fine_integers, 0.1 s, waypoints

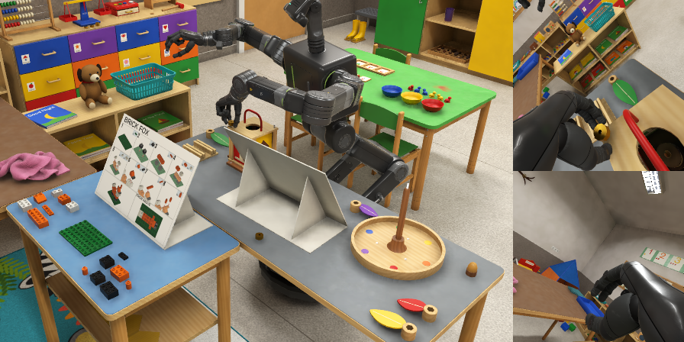R 513 -374 1071, 73 -22 -64, 61 -19 77, 26, tips 15 26 124, 24 67 126, 6 67 126, -10 41 66, -21 40 60. L 440 27 908, 0 1 -100, -18 98 1, 28, tips 15 -25 124, 24 -68 125, 6 -69 125, -10 -40 66, -22 -40 59. Base. Camera 1268 1744 1812, -41 -76 -51, -88 47 2
51332,-37353,107068,18978,14037,6568,2565,1481,2632,12439,2353,6709,12552,578,6685,12557,-1005,4057,6596,-2116,3950,5979,43958,2738,90756,-2788,31263,138,2827,1533,-2507,12435,2379,-6804,12522,591,-6865,12513,-992,-3993,6576,-2174,-3952,5931,0,0,0

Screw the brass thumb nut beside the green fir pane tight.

51370,-37432,107046,18927,14142,6516,2617,1496,2603,12462,2353,6710,12605,575,6689,12554,-1008,4033,6498,-2176,3926,5907,44056,2575,90808,-8386,30302,84,2822,1549,-2499,12433,2456,-6737,12517,614,-6779,12527,-1001,-4016,6558,-2152,-3952,5935,11,-54,-2
